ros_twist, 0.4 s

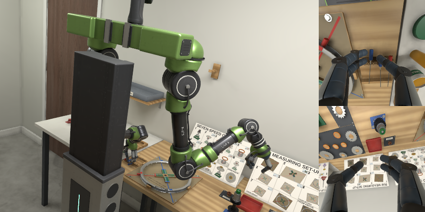R 455 -516 324, 37 -4 -93, 10 99 0, 38, tips 0 -28 145, 12 27 147, -12 27 147. L 391 221 42, 1 0 -100, 16 99 0, 20, tips 0 19 146, 12 -18 146, -12 -18 147. Base. Camera -752 -694 914, 79 52 -31, 59 -80 16

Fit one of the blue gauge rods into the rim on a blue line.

right_twist: {linear: {x: 0.000, y: 0.000, z: 0.000}, angular: {x: 0.00, y: 0.00, z: 0.00}}
right_gripper: {position: 0.039}
right_thumb: {thumb_x: 0.000, thumb_y: 0.000, thumb_z: 0.000}
right_index: {index_x: 0.000, index_y: 0.000, index_z: 0.000}
right_middle: {middle_x: 0.000, middle_y: 0.000, middle_z: 0.000}
left_twist: {linear: {x: 0.001, y: -0.003, z: -0.044}, angular: {x: -0.01, y: -0.04, z: 0.04}}
left_gripper: {position: 0.020}
left_thumb: {thumb_x: 0.000, thumb_y: 0.000, thumb_z: 0.000}
left_index: {index_x: 0.000, index_y: 0.000, index_z: 0.000}
left_middle: {middle_x: 0.000, middle_y: 0.000, middle_z: 0.000}
cmd_vel: {linear: {x: 0.000, y: 0.000}, angular: {z: 0.000}}
